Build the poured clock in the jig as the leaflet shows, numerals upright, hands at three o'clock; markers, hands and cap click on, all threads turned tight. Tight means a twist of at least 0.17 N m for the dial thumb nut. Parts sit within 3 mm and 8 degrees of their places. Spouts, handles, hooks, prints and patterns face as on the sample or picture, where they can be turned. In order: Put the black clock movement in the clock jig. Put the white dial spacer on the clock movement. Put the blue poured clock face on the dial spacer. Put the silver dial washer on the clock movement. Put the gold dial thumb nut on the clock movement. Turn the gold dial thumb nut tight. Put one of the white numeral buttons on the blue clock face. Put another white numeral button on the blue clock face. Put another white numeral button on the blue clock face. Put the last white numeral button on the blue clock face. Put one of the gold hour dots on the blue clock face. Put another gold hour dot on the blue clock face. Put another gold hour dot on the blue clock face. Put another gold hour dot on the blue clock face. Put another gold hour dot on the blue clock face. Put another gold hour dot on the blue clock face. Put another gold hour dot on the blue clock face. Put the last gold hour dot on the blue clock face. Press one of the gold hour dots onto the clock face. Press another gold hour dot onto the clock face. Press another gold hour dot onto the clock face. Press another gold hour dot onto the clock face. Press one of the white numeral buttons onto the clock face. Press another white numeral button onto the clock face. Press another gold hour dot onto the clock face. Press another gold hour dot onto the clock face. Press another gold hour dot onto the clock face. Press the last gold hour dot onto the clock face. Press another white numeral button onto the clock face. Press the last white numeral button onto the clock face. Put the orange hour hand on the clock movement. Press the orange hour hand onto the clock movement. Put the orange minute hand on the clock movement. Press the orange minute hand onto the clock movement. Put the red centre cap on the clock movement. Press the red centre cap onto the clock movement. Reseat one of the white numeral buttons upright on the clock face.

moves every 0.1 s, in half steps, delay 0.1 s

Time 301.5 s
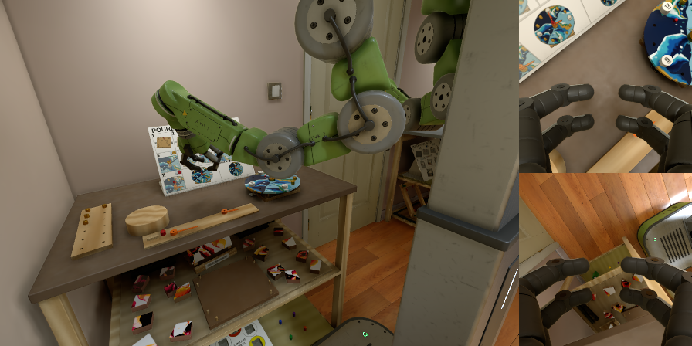C520 R627574501500600500501500400030t518477631i518523631m482523631r482477631e620527426 L454561431511585551598500478023t519520631i518481631m482480631r482519630e512535370

R500544500e500546502 L500544500e498546500
R500552498e500552500 L500552500e500550500
R502554498e500552500 L500554498e500550500
R502550498e500550500 L502550498e500548500
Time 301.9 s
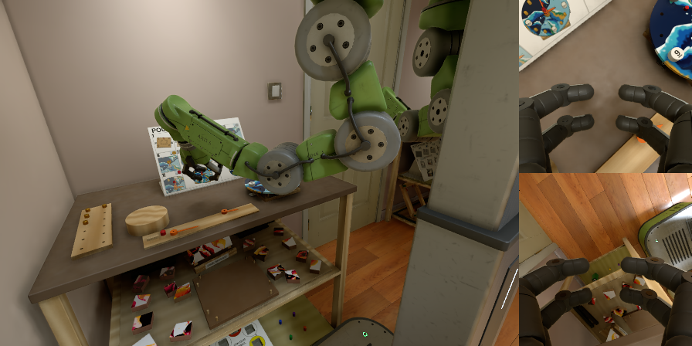C520 R627584501500600500501500400030t518477631i518523631m482523631r482477631e620537426 L454570432511585551598500478023t519520631i518481631m482480631r482519630e512545370

R502540498e500544502 L502540498e498544500
R502526498e500532502 L502526498e498534500
R500510500
hold
